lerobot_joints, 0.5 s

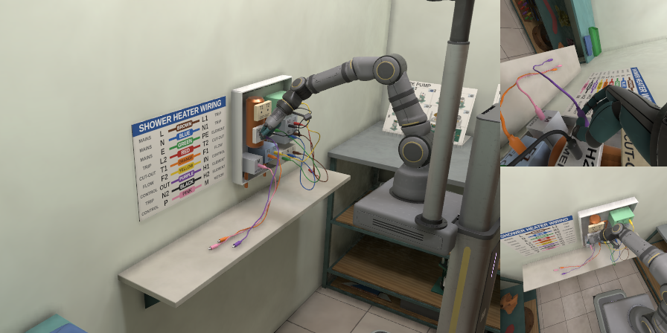R joints -1 20 7 95 49 46 -127, 551 159 276, 50 3 -87, -6 100 0, 2, tips 14 29 90, 15 48 92, 5 37 53. Torso joints 589. Base. Camera -478 1497 835, 59 -72 -37, -77 -63 1
{"j1.pos": -0.9, "j2.pos": 20.2, "j3.pos": 6.8, "j4.pos": 94.6, "j5.pos": 49.4, "j6.pos": 45.9, "j7.pos": -126.7, "grip.pos": 2, "thumb_x.pos": 14.3, "thumb_y.pos": 28.7, "thumb_z.pos": 90.2, "index_x.pos": 15.3, "index_y.pos": 48.2, "index_z.pos": 91.9, "middle_x.pos": 5.4, "middle_y.pos": 37.4, "middle_z.pos": 53.0, "t1.pos": 589.3, "forward.pos": 0.0, "left.pos": 0.0, "turn_left.pos": 0.0}

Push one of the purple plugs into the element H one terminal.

{"j1.pos": -1.1, "j2.pos": 20.7, "j3.pos": 6.6, "j4.pos": 93.4, "j5.pos": 49.0, "j6.pos": 46.2, "j7.pos": -126.0, "grip.pos": 0, "thumb_x.pos": 14.9, "thumb_y.pos": 39.6, "thumb_z.pos": 85.0, "index_x.pos": 17.4, "index_y.pos": 38.1, "index_z.pos": 86.7, "middle_x.pos": 5.5, "middle_y.pos": 37.4, "middle_z.pos": 52.9, "t1.pos": 589.3, "forward.pos": 0.0, "left.pos": -0.1, "turn_left.pos": 0.0}
